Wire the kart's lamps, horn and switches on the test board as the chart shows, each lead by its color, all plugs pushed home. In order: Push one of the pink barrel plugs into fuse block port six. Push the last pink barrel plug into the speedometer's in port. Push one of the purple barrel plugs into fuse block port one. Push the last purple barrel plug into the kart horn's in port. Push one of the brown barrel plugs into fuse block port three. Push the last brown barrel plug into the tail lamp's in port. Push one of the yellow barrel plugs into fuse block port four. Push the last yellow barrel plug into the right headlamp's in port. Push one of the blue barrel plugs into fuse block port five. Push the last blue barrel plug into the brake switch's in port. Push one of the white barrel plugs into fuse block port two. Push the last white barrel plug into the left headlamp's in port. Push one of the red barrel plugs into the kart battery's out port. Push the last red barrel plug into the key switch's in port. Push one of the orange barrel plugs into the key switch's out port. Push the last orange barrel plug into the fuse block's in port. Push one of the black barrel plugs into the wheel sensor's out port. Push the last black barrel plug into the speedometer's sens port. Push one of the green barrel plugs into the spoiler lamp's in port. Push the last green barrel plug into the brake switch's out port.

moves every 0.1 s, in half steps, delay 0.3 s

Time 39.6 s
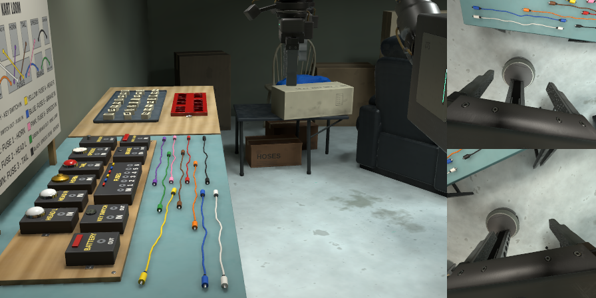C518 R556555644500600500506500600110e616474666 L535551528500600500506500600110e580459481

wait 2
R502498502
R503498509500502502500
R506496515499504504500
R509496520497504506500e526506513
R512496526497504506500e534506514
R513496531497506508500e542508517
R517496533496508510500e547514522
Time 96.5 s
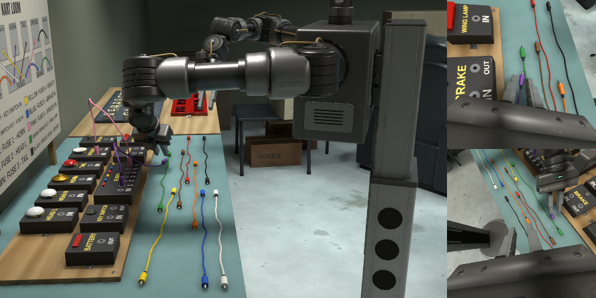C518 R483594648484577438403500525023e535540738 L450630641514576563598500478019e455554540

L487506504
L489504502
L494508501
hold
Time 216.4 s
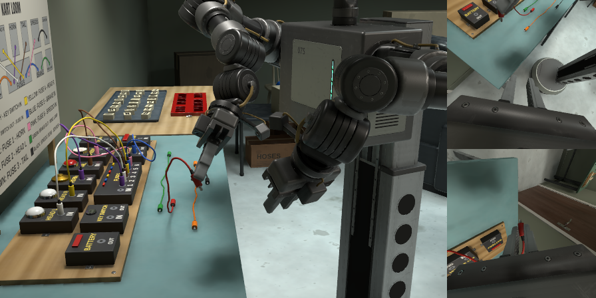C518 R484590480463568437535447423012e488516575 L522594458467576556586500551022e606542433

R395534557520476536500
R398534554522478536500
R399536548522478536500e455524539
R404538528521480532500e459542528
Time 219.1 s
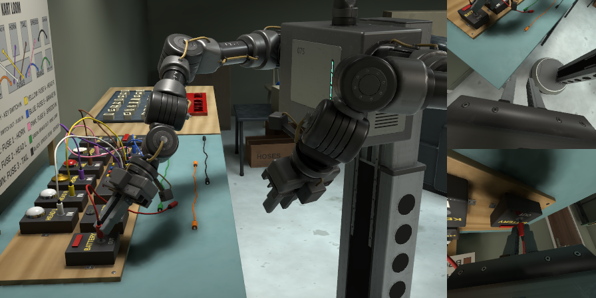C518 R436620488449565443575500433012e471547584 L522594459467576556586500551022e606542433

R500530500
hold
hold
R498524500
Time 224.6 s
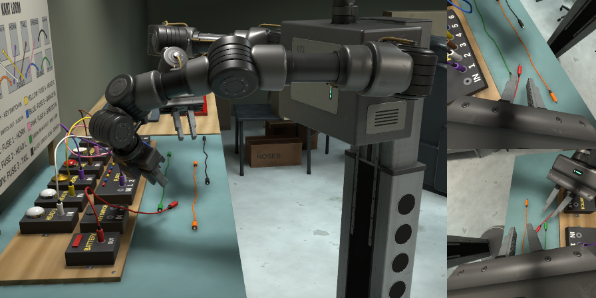C518 R476594564521576439405500469023e451543667 L459618545537577552582500443022e504544516

hold
hold
L500500500
hold
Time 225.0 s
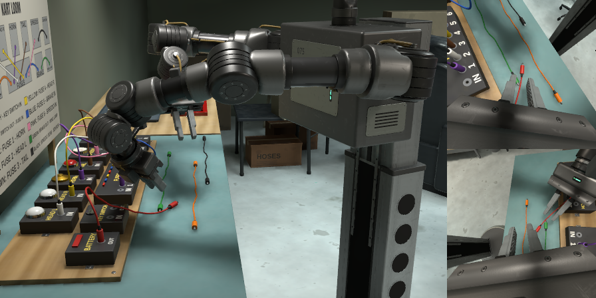C518 R476594564521576439405500468023e451542667 L459619546537576553582500442022e504545515

hold
L505506505500498500500
L514516513500494500500
L524530524500490500500
L531536532500488500500
L533540532500490500500
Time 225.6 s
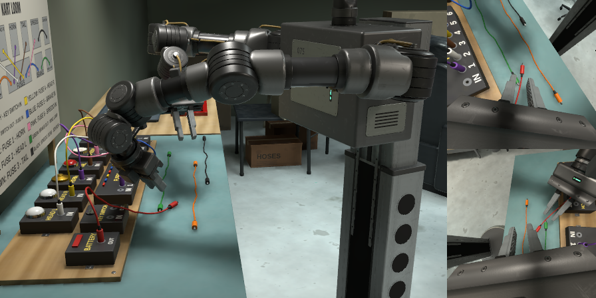C518 R476594564521576439405500468023e451542667 L459620546537576553582500443022e504545514

L528540527500492502500
L517540519
L509538510500498500500
L503532505
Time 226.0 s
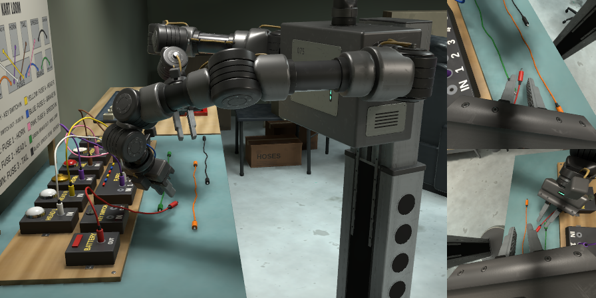C518 R476594564521576439405500468023e451542667 L465627552533577555586500449022e506549505

L502522502
L500510502
hold
hold
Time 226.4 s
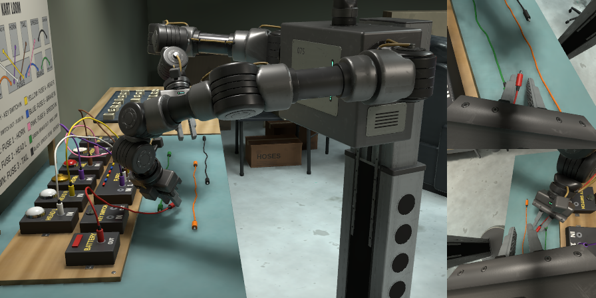C518 R476594564521576439405500468023e451542667 L467634554532577556587500450022e506554505

L500500500500500500477
hold
hold
L502500500
hold
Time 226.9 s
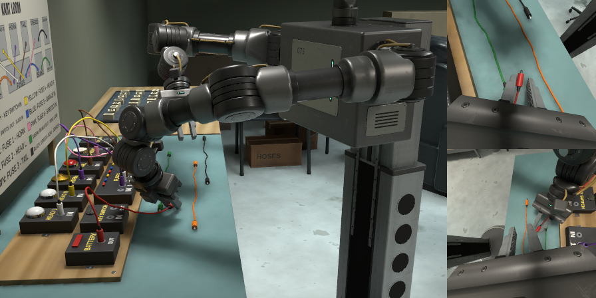C518 R476594564521576439405500468023e451542667 L466635554532577556587500450022e506554505

hold
hold
L504488501501500504500
L508472501505502509500
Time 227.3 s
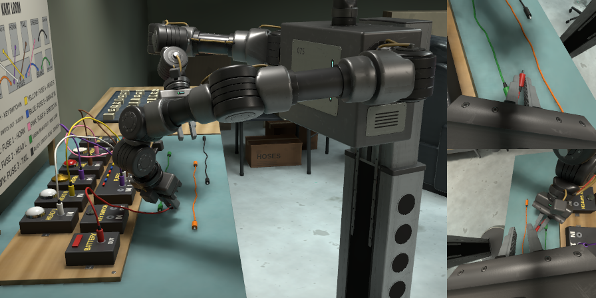C518 R476594564521576439405500468023e451542667 L467635554532577556587500450011e506554505

L514446498509504518500
L517426497512506524500
L512418490516506537500
L503426482518510548500
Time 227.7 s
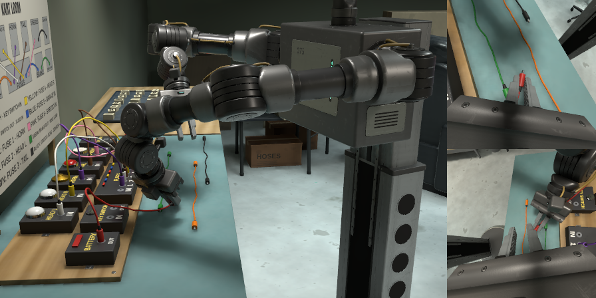C518 R476594564521576439405500468023e451542667 L468630554528577557586506449011e508552498

L492440472517510556500
L483452467512512561500
L478458462506510564500
L476458462499510565500
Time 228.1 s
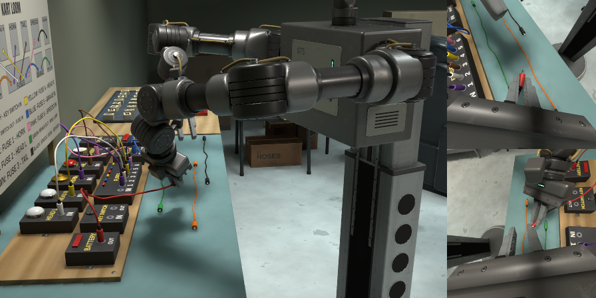C518 R476594564521576439405500468023e451543667 L469616551509576564577536447011e518547477

L478458460493510564500
L480460460485510564500
L479462458479510563500
L477468456474508558500
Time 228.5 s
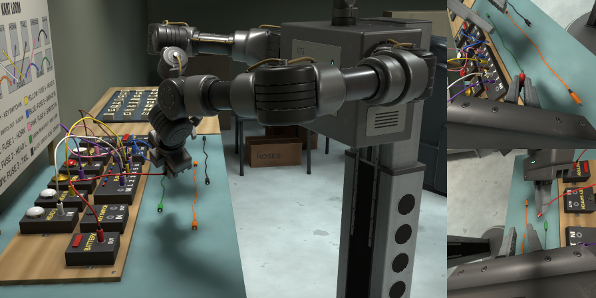C518 R476594564521576439405500468023e451543667 L464608544482573565551564442011e528545463

L474478449466508555500e533474473
L472488447461506552500e526476480
L471496444456506547500
L471502442452506545500
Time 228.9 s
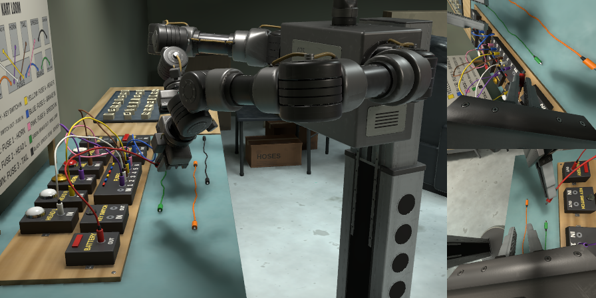C518 R476594564521576439405500468023e451543667 L460602535456571555520567429011e536542456

L469504440447506538500
L469506442446504533500
L458512450445504527500
L448524461448502522500
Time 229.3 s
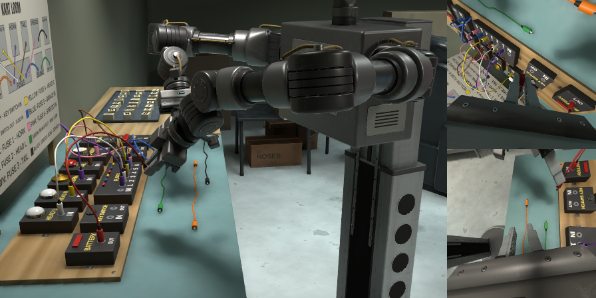C518 R476594564521576439405500468023e451542667 L454602524437569536499545411011e538539454

L435536475455502515500e447502548
L433548489466500510500
L442554496479500507500
L459552501489500504500
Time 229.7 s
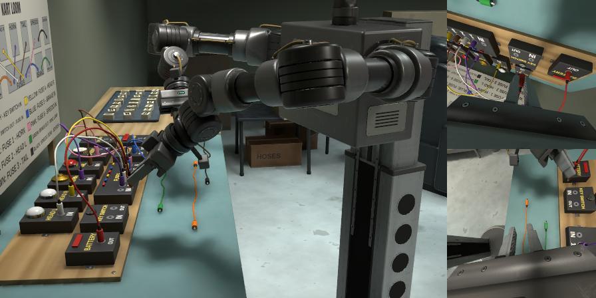C518 R476594564521576439405500468023e451542667 L445606516427567514492511401011e532538459

L477542502496500501500
L489528502
L496514501
hold
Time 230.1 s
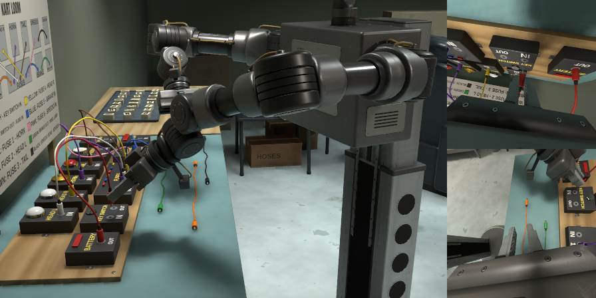C518 R476594564521576439405500468023e451542667 L436614516425565507491501400011e526542465

hold
hold
hold
hold
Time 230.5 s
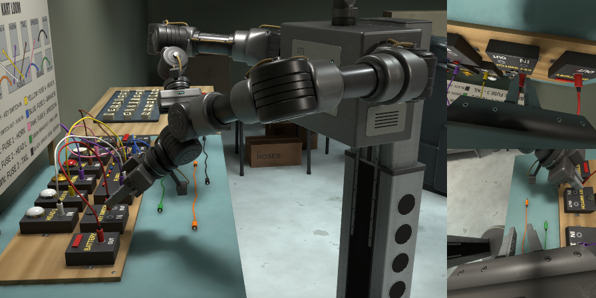C518 R476594564521576439405500468023e451542667 L435617516425565507491500400011e525545467

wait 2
L500508500
L500514500500498502500
L500520500
L500518500
L500520500
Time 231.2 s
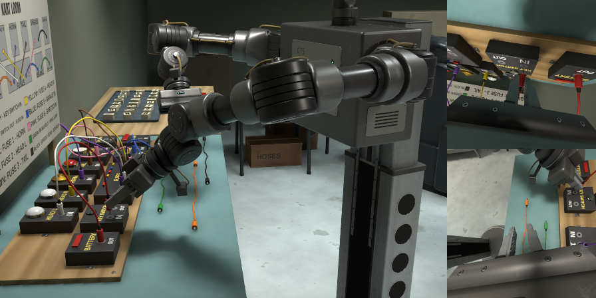C518 R476594564521576439405500468023e451542667 L435619516425565507492500400011e525546467

L500524500
L500530500
L500534500
L500532500
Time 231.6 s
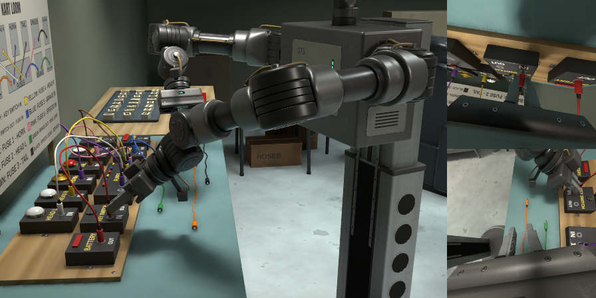C518 R476594564521576439405500468023e451542667 L435621516423564506492500400011e525549467

hold
hold
hold
L500512500
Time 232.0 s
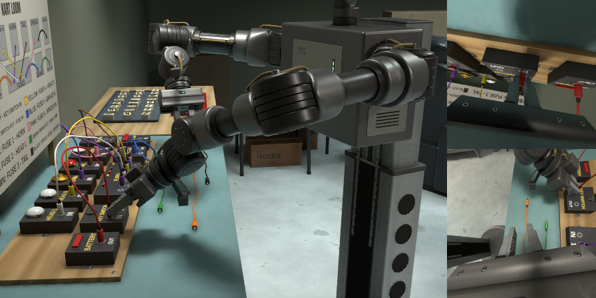C518 R477594564521576439405500468023e451542667 L435622516422563506492500400011e525550467

L500500500
L500498500
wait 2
L500498498
hold
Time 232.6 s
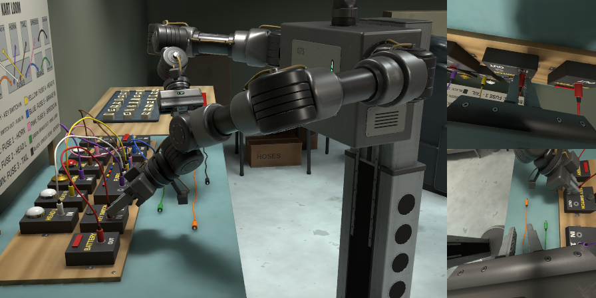C518 R476594564521576439405500468023e451543667 L435622516424565506492500400011e525549467

L500498498500500500510
L500498498500500500508
R502500498
L502500500
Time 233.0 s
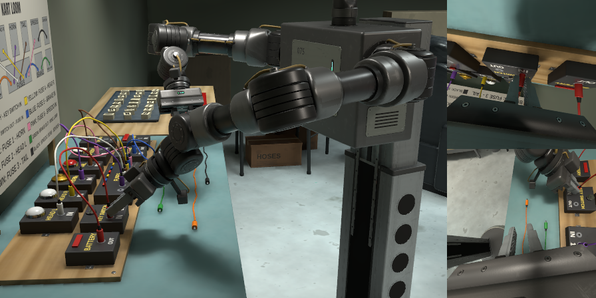C518 R476594564521576439405500468023e451542667 L435622516424565506492500400011e525549467

R500500500 L504498503
L510492502
R501504496500502500500 L522480500
R505510485500506500500 L539466496504498501500e522470477
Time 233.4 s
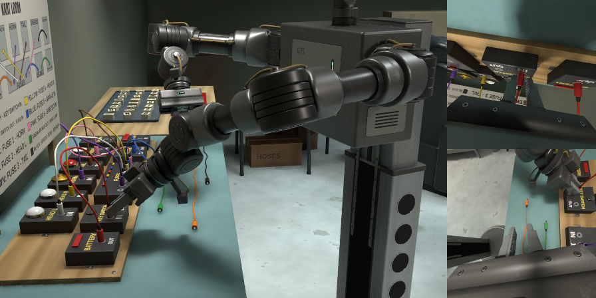C518 R476594563521576439405500468023e451542667 L435622516424565506492500400019e525549467

R509522461500510500500 L555454497511496498504
R511536435500516500500 L568446495521492495500
R515548413500520500500 L570446495532488493500
R517556401500524502500 L568452493542482489500
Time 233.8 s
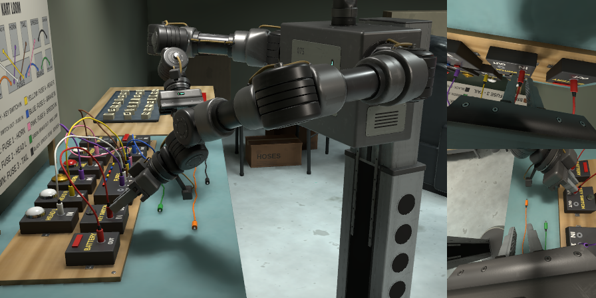C518 R476595562519576438404500471023e450544663 L440618516424565507493502400019e529544463

R516562403502524502500 L562464494549478486500
R514570415500522500500e504542403 L554474493554476483500
R511574433500516500500e509550424 L550484492554474479500
R506576450500510502500e511554445 L546488493555474477500
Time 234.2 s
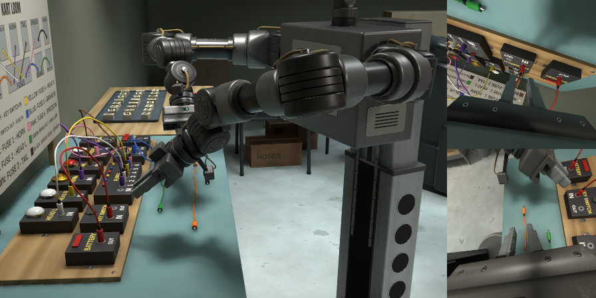C518 R479604545511576436401500483023e448551644 L453608515427566514502524403023e539540453

R504568464500506502500 L545488495553474476500
R504554476 L546488492551474474500
R502534486500504500500 L546486492549474472500e547494475
R501514494 L546488492548474469500
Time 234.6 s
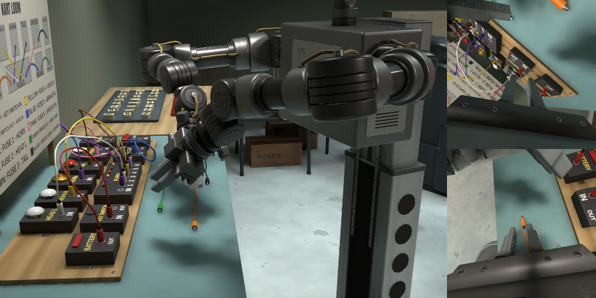C518 R481619533505577436400500493023e450560632 L463604513432569527524554419023e549541446

L546486492546472467500
L546488490545472463500
L546488492541472462500
L546488492539472460500
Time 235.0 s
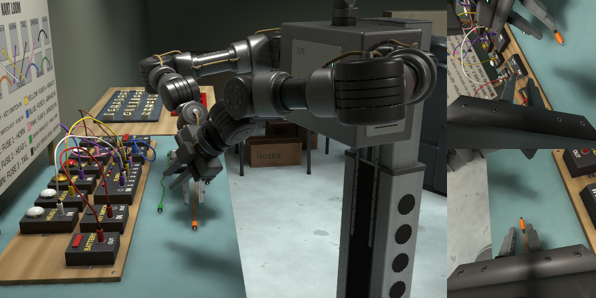C518 R481624530504577436400500495023e451564630 L472602511440570538548570447023e558540442

L548488492537470460500
L546486490536468457500
L548488490534468457500e532488489
L546486490532468455500
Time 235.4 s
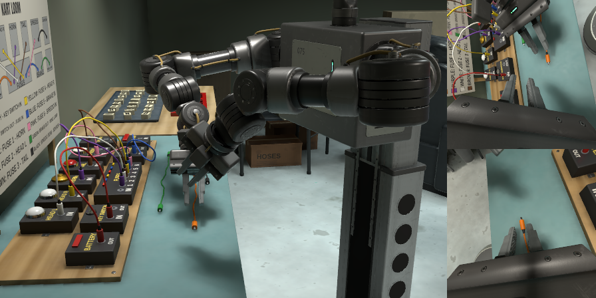C518 R481624530504577436400500495023e451564630 L481599509450573547573564477023e565540439

L548488490530470454500
L546488490526470452500
L546488490524470453500
L542488489520470455500
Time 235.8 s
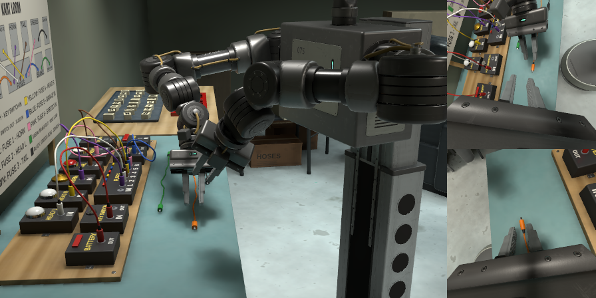C518 R481624530504577436400500495023e451564630 L490597507461575554590542507023e571538437

L536490492515476462500
L525492494511482473500
L514496498507490485500
hold
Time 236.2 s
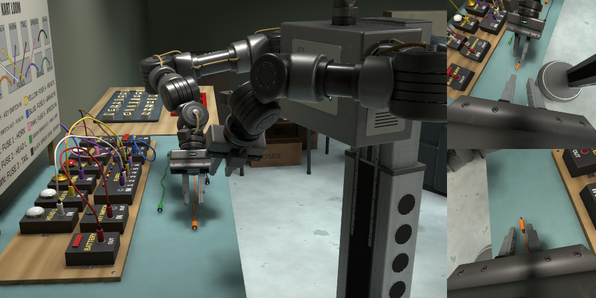C518 R481624530504577436400500495023e451564630 L498595505471576558595514528023e574537436

hold
hold
R501510492 L500500500
R501520484
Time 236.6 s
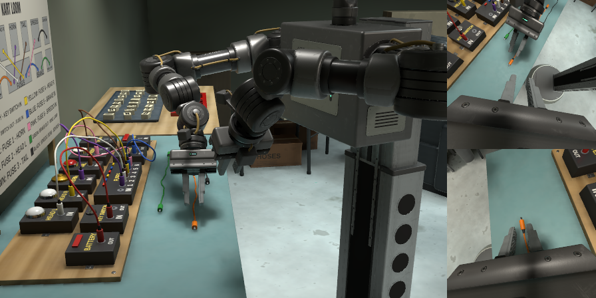C518 R481624530504577436400500495023e451564630 L501594504476577560593500537023e575537436

R502536478
R500546476
R501544482
R502534490
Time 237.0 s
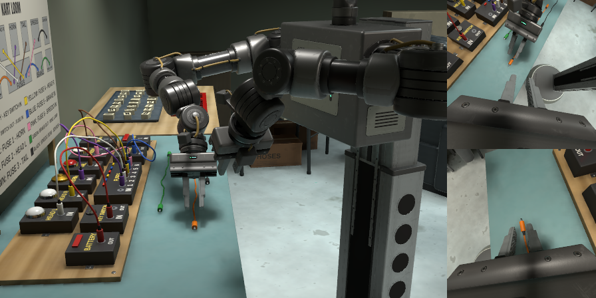C518 R481628527504577436400500495023e452567628 L501594504476577560593500537023e575537436

R501518496
hold
hold
R500498502498500500477
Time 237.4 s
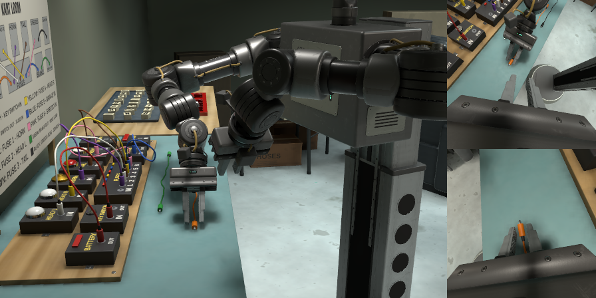C518 R481635525504577436400500494023e453572626 L501594504476577560593500537023e575537436

hold
hold
R500500500
hold
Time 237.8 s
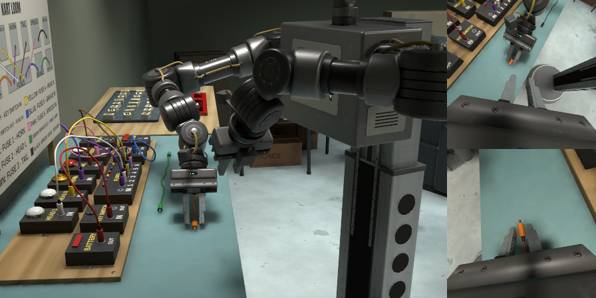C518 R481635525504576435400500494013e453573626 L501594504476577560593500537023e575537436

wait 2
R500486500499500504500
R498470500501498508500
R498440498500494514500
R500420500500488522500e489424480
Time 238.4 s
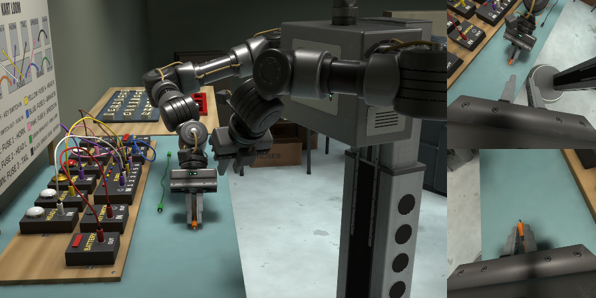C518 R481634525503576435400500495012e453572626 L501594504476577560593500537023e575537436

R500408500500482535500e490408474
R502410500501478545500e500402464
R502420498503476553500 Le500492502
R502426498507474558500
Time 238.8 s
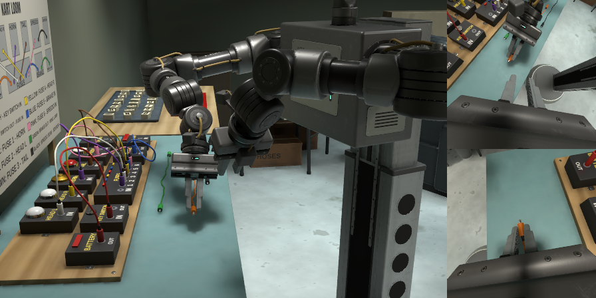C518 R481623525498576435401489490012e452565624 L501594504476577560593500537023e575537436

R502428498512474561500
R504428501514474559500
R504428501519476558500e553380428
R502432500523476557500e568364430
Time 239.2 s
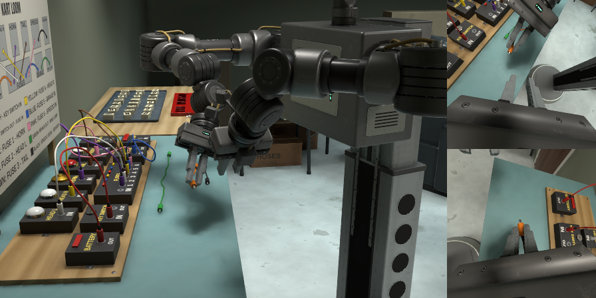C518 R481606525480574436417452470012e454541613 L501594504476577560593500536023e575536436

R491444503529476556500e582360437
R479462505532476554500e579386450
R460486509536476553500e562432460
R445508511538478549500e549460464
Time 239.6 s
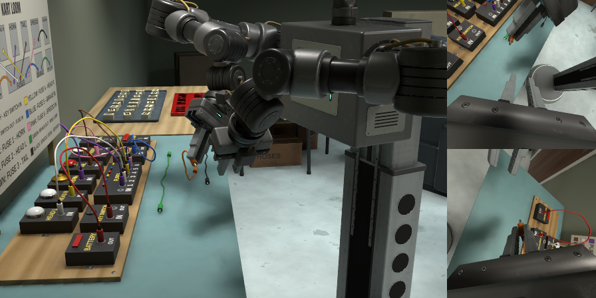C518 R482593525462572442446432450012e466517600 L501594504476577560593500536023e575536436

R433524513541480545500e542476465
R429528512545480544500e537488464
R431528513548478540500e526506466
R431526513550480539500
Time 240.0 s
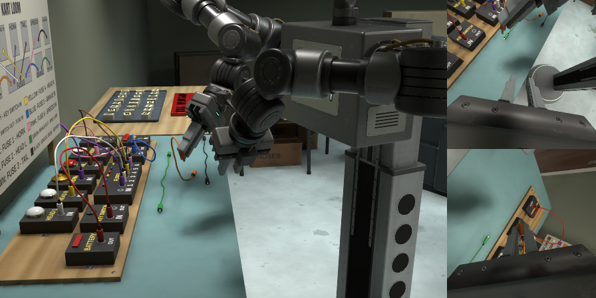C518 R472593527447570453479435427012e476506593 L501594504476577560593500537023e575536436

R431528515551480535500
R431530515554482531500e507534469
R425534510550484527500e500542474
R420540503547484522500
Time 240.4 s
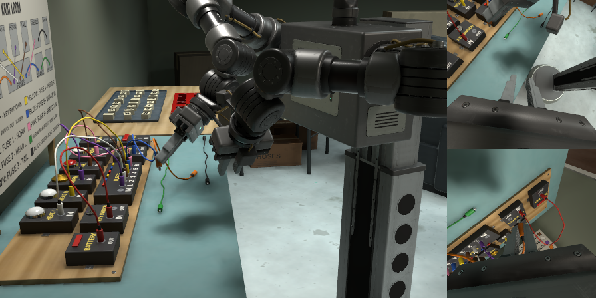C518 R459598529434568468504461408012e480508587 L501594504476577560593500537023e575536436

R419548497536488516500e484562485
R428554492527492511500e475572492
R444556493515496505500e470576499
R463552494e473566504
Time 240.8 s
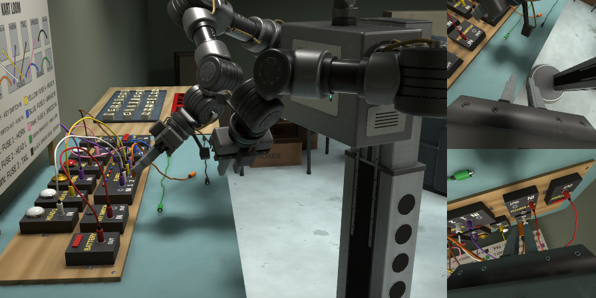C518 R444606530427566482518493402012e479517582 L501594504476577560593500537023e575536436

R478540496e481548503
R488526498e489528502
hold
R500504500
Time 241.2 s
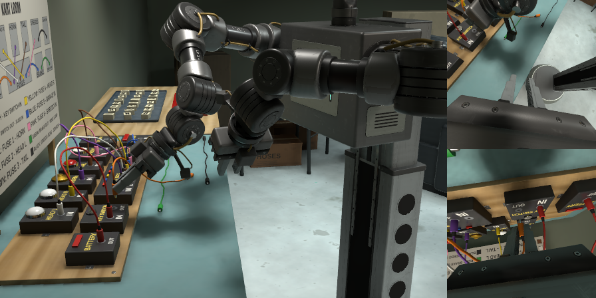C518 R435615529426565486519500402012e475528582 L501594504476577560593500537023e575536436

hold
hold
hold
hold
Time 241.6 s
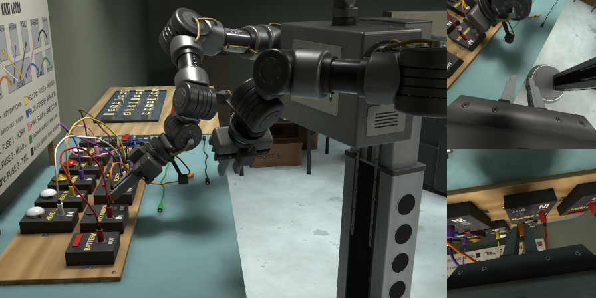C518 R435617529426565485519500402012e474531583 L501594504476577560593500537023e575536436

hold
R500506500500500502500
R498514500e496522497
R498520500e492530501
R500520500e489530506
R500518500e494524501
R502522500
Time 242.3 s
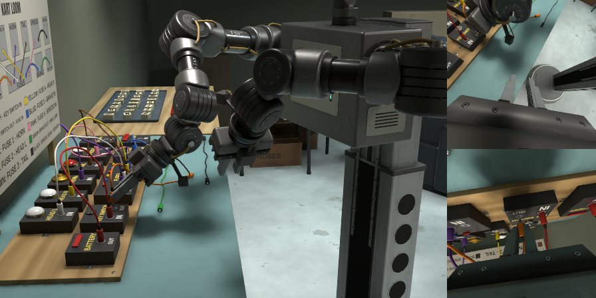C518 R434619529425565485519500402012e473534583 L501594504476577560593500537023e575536436

R500528500
R500532500
R500530500
hold
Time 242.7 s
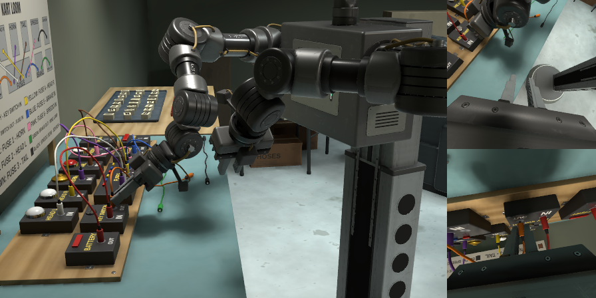C518 R434621529424563485519500402012e473538583 L502594505476577560593500536023e575536436

hold
hold
hold
R500510500
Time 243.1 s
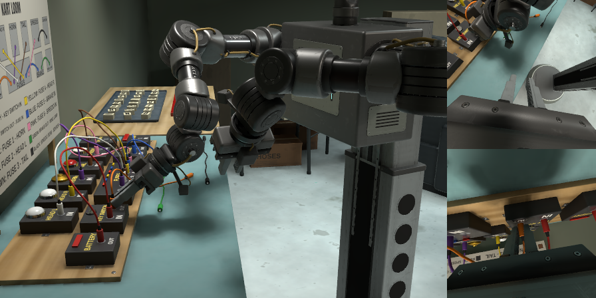C518 R434623529423562485519500402012e473539582 L502594505476577560593500537023e575536436

R500500500
R500498500
R500498500500500498500
hold
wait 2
